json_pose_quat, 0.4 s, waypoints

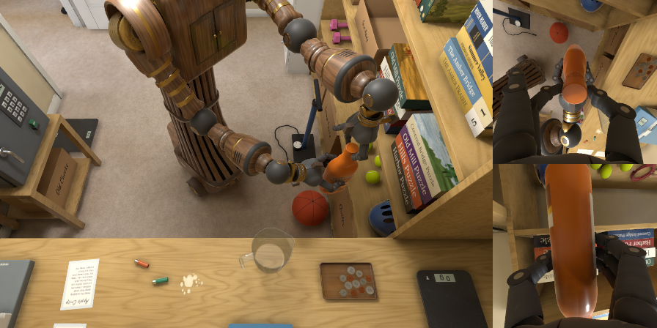R 723 5 115, 50 76 -41, -84 55 1, 54, tips 0 -36 145, 23 34 147, 0 36 147, -23 35 147. L 728 12 272, 0 0 -100, 83 -56 0, 32, tips 0 26 144, 23 -84 143, 0 -24 146, -23 -84 143. Camera 863 -538 1056, -36 33 -87, 70 71 -2
{"right": {"position": [0.723, 0.005, 0.115], "rotation": [0.475, -0.397, 0.741, 0.260], "gripper": 0.054, "thumb": [0.000, -0.036, 0.145], "index": [0.023, 0.034, 0.147], "middle": [0.000, 0.036, 0.147], "ring": [-0.023, 0.035, 0.147]}, "left": {"position": [0.728, 0.012, 0.272], "rotation": [0.002, 0.883, 0.470, -0.001], "gripper": 0.032, "thumb": [0.000, 0.026, 0.144], "index": [0.023, -0.084, 0.143], "middle": [0.000, -0.024, 0.146], "ring": [-0.023, -0.084, 0.143]}}

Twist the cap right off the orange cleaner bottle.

{"right": {"position": [0.716, -0.008, 0.117], "rotation": [0.483, -0.384, 0.746, 0.251], "gripper": 0.040, "thumb": [0.000, -0.013, 0.139], "index": [0.023, 0.022, 0.145], "middle": [0.000, 0.022, 0.144], "ring": [-0.023, 0.022, 0.144]}, "left": {"position": [0.725, 0.012, 0.299], "rotation": [0.002, 0.883, 0.469, -0.001], "gripper": 0.018, "thumb": [0.000, 0.003, 0.137], "index": [0.023, -0.089, 0.140], "middle": [0.000, 0.008, 0.132], "ring": [-0.023, -0.089, 0.140]}}
